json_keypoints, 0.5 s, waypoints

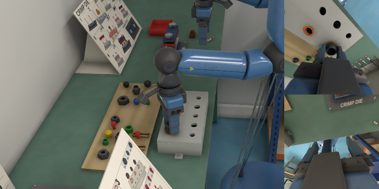R 315 -159 130, 0 0 -100, 0 -100 0, 94. L 371 312 62, 0 0 -100, -49 87 0, 38. Base. Camera 181 1307 857, 22 -80 -55, -97 -21 -8
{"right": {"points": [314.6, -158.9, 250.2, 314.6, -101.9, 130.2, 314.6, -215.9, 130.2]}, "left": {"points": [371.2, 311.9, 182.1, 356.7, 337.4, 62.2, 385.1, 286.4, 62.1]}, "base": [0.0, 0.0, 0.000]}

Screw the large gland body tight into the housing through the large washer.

{"right": {"points": [314.8, -158.7, 250.2, 314.8, -101.7, 130.2, 314.8, -215.7, 130.2]}, "left": {"points": [371.3, 312.1, 181.0, 342.8, 333.2, 61.0, 398.9, 290.7, 60.9]}, "base": [0.0, -0.2, 0.000]}
